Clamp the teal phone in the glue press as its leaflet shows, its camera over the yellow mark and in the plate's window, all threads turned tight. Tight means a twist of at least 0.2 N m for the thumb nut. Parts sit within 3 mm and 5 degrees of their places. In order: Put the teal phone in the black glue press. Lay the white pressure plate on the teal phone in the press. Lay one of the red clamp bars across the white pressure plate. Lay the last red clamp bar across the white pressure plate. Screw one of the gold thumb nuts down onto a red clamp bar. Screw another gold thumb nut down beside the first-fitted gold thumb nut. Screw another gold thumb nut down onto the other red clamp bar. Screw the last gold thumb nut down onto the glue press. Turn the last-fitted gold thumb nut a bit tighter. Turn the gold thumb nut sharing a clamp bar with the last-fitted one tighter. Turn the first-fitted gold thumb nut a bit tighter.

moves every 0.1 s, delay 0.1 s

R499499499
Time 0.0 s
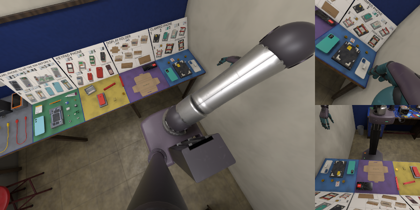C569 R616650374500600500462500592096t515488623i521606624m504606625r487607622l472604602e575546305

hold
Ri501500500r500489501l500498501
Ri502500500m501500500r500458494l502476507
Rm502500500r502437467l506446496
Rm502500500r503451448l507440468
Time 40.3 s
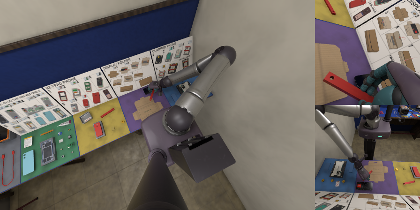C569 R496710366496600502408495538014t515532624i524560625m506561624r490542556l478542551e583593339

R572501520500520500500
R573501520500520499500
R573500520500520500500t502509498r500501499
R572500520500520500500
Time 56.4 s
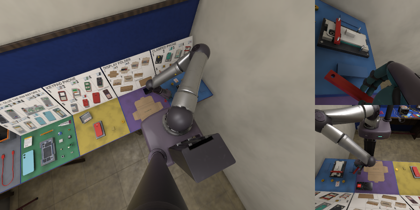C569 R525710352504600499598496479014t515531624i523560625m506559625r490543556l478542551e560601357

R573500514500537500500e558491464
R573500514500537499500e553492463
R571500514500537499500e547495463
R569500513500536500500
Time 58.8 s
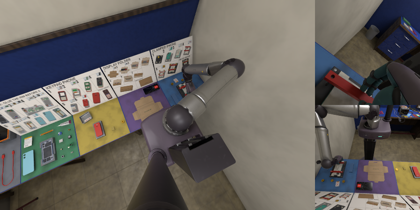C569 R573714362503600495544494411014t514531624i523560625m507559625r490543556l478542551e588603335

R499503498
R500505499
R500507498
R499509499
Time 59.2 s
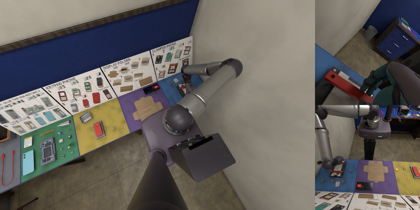C569 R573716362505600495543493410014t514531624i523560625m507559625r490543556l478542551e588604336

R499510499
R499510499
R500509499
R500507499
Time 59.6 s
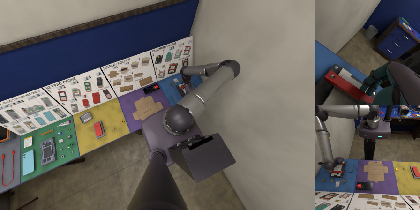C569 R573720362505600495543493410014t514531624i523560625m507559625r490543556l478542551e587607337

R500505499
hold
hold
hold
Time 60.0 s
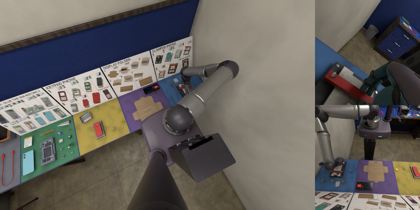C569 R573721362505600495543493410014t514531624i523560625m507559625r490543556l478542551e587608337

Rt501505499i500498499m500497499
R499500499t501500500i500500501m500499500
Rt500498500i500502500m500502500
Rt500496500i500504500m500504500
R500496499t500494500i500507499m500508499r500499502l500499501
R499492499500499500500t500494501r500497503l501497503e502498498
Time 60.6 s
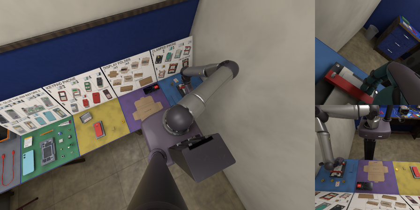C569 R573721362505600495543493410019t515529624i524563626m507563626r490543556l478542551e587608337

R497484501500493500500t500496500i500503500m500503500r500498506l500499503
R493479504500486500500t500496500i500506500m500506500r500499504l501498504
R488477510500472500500t500496500i500506500l501499505
R482479514500460500500r500500502
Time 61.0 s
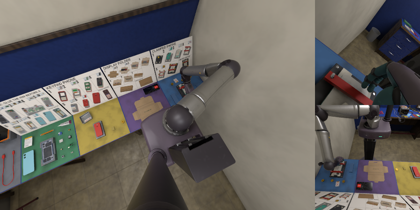C569 R572716364506600496556493417035t515522624i524572625m507572625r490540562l479539556e586603338

R478483519500447501500r500500502l500500503e480475515
R474488522500440501500r500500502e478476515
R473492524500435501500r500500502e479478513
R472495525500434500500r500500502e479478512
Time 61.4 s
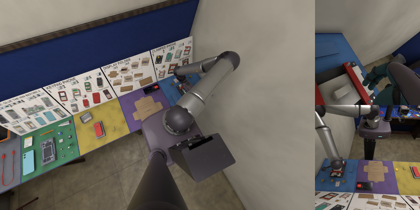C569 R565711370506600499591494460038t515520624i524573625m507573625r490540564l478539559e579594343

R472497525500433500500e483478508
R472498525500433501500r500500501e487479503
R472499524500433501500e494480498
R472499524500433501500e500482493
